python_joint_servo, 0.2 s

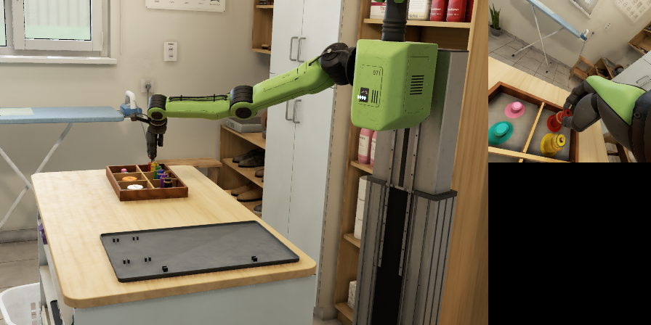R joints 37 53 36 -82 83, 379 -743 80, -2 -5 -100, -49 -87 5, 14, tips 16 32 124, 24 62 125, 6 61 125, -10 42 59. Torso joints 776. Base. Camera 1434 1067 574, -61 -75 -24, -78 62 5
arm.servo_j([0.643, 0.920, 0.634, -1.423, 1.453])
arm.gripper.move(0.014)
arm.move_thumb(0.016, 0.032, 0.124)
arm.move_index(0.024, 0.062, 0.125)
arm.move_middle(0.006, 0.061, 0.125)
arm.move_ring(-0.010, 0.042, 0.059)
torso.move(0.776)
base.move(0.000, 0.000, 0.000)

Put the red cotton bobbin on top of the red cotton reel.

arm.servo_j([0.642, 0.919, 0.634, -1.422, 1.454])
arm.gripper.move(0.000)
arm.move_thumb(0.016, 0.038, 0.122)
arm.move_index(0.023, 0.059, 0.125)
arm.move_middle(0.006, 0.057, 0.124)
arm.move_ring(-0.010, 0.042, 0.058)
